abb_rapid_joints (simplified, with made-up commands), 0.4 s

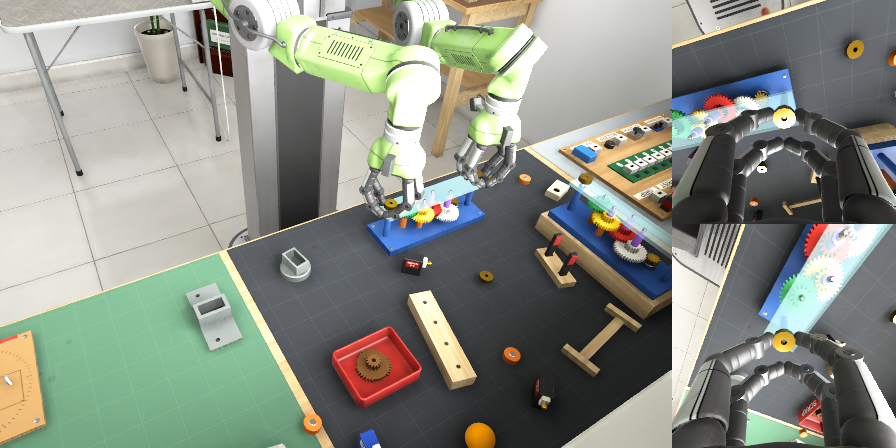R joints -22 -34 88 42 36 -117 27, 432 -67 98, 3 -5 -100, 83 56 0, 18, tips 19 -17 146, 18 17 146, -18 5 142, -18 -6 141. L joints -7 -25 55 79 51 -135 -48, 437 153 99, 5 -2 -100, 26 97 0, 19, tips 19 17 147, 18 -18 147, -18 -7 143, -18 8 143. Torso joints 729. Base. Camera 953 -506 688, -61 39 -69, 49 87 6
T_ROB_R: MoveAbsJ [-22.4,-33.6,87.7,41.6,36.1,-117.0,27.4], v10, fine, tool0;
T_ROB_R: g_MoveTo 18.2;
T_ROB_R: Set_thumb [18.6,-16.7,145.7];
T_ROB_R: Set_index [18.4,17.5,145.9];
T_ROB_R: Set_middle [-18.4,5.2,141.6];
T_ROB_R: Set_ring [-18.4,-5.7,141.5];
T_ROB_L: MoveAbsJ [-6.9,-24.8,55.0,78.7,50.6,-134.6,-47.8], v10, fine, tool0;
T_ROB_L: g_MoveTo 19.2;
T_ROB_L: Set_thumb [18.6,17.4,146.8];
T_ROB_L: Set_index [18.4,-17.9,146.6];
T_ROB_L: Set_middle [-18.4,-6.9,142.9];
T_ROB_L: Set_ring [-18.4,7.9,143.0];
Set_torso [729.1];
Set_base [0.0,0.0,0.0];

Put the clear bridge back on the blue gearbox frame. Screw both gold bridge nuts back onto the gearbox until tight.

T_ROB_R: MoveAbsJ [-22.5,-37.2,96.0,33.3,36.2,-115.6,81.1], v100, fine, tool0;
T_ROB_R: g_MoveTo 3.6;
T_ROB_R: Set_thumb [18.6,-0.7,138.7];
T_ROB_R: Set_index [18.4,-6.2,135.2];
T_ROB_R: Set_middle [-18.4,-4.7,136.7];
T_ROB_R: Set_ring [-18.4,4.7,136.5];
T_ROB_L: MoveAbsJ [-7.6,-22.3,49.2,83.7,56.8,-140.1,-96.5], v60, fine, tool0;
T_ROB_L: g_MoveTo 4.6;
T_ROB_L: Set_thumb [18.3,10.1,144.4];
T_ROB_L: Set_index [19.4,-8.7,143.6];
T_ROB_L: Set_middle [-18.4,-9.6,144.0];
T_ROB_L: Set_ring [-18.4,10.5,144.0];
Set_base [0.0,0.1,0.0];
